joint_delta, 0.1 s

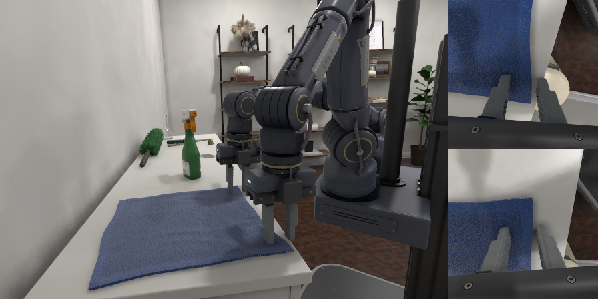R joints -72 88 -16 24 8 84 106, 293 395 817, 4 4 -100, -62 -78 -5, 30. L joints 35 0 -49 112 -2 48 -121, 96 550 821, 1 0 -100, -62 -79 0, 30. Torso joints 387. Camera -80 934 1072, 59 -77 -22, -80 -60 -4

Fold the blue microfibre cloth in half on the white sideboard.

R500499500503500498500500 L500501500500501499499500
